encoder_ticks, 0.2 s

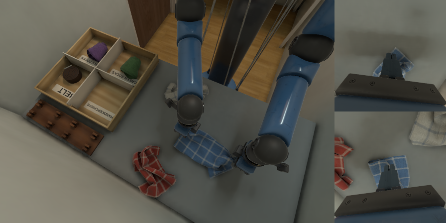R joints -28 16 70 0 -85 -57, 483 -5 71, 2 0 -100, -100 8 -2, 2. L joints 1 8 80 0 -86 -96, 493 224 66, 4 0 -100, 100 -9 4, 2. Torso joints 787. Base. Camera 665 47 731, -31 -22 -93, -49 87 -4
1732,2233,2843,2045,1078,1395,2,2061,2142,2956,2047,1073,953,2,787,0,0,2048

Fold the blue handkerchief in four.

1730,2218,2904,2035,1049,1391,0,2062,2130,3015,2047,1037,964,1,787,0,0,2048
